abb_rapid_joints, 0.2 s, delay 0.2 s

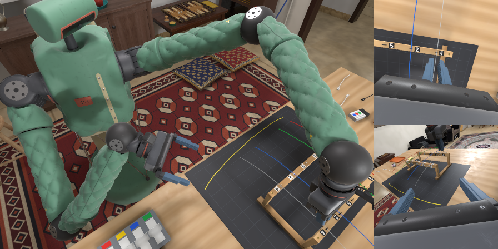R joints 53 4 -41 124 -150 81 24, 679 198 1035, 62 72 -31, 76 -66 0, 110. L joints -52 138 46 76 -68 69 28, 962 442 1000, 27 4 -96, 9 -100 -2, 12. Torso joints 457. Camera 960 50 1586, -58 29 -76, 46 89 -1
T_ROB_R: MoveAbsJ [53.0,4.4,-41.2,123.8,-150.3,80.7,24.5], vmax, fine, tool0;
T_ROB_R: g_MoveTo 110.0;
T_ROB_L: MoveAbsJ [-51.8,138.4,46.4,75.8,-68.2,68.9,28.4], vmax, fine, tool0;
T_ROB_L: g_MoveTo 12.0;
Set_torso [457.0];

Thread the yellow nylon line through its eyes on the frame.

T_ROB_R: MoveAbsJ [53.0,4.5,-41.2,123.7,-150.3,80.6,24.4], vmax, fine, tool0;
T_ROB_L: MoveAbsJ [-45.3,131.1,45.7,88.5,-73.7,71.1,18.1], vmax, fine, tool0;
